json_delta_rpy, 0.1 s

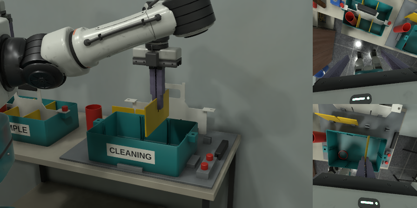R 296 -489 1019, 0 0 -100, -44 -90 0, 3. L 369 -5 1147, 0 0 -100, 0 -100 0, 128. Base. Camera -713 -421 1376, 94 -6 -33, -7 -100 -2

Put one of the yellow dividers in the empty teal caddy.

{"right": {"position": {"x": 0.1, "y": 0.0, "z": -5.3}, "grip": 0.00}}
